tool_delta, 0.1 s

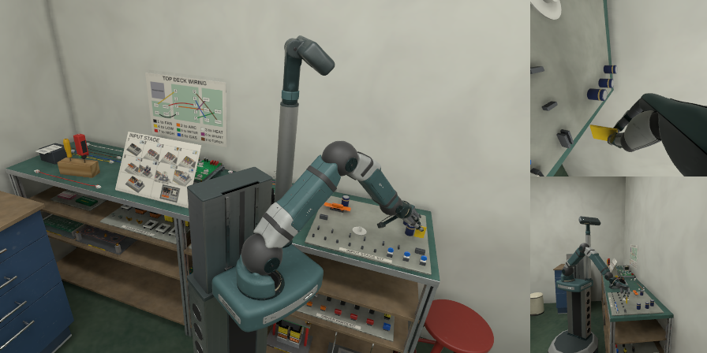R 631 744 1077, 70 69 -16, 31 -9 95, 0, tips 15 40 125, 16 54 126, 7 44 65. Base. Camera 867, 2 45 89, 100 -4 0

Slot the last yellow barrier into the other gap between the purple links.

R494516468497500497501t501509497i501492497m500500500 B500500500
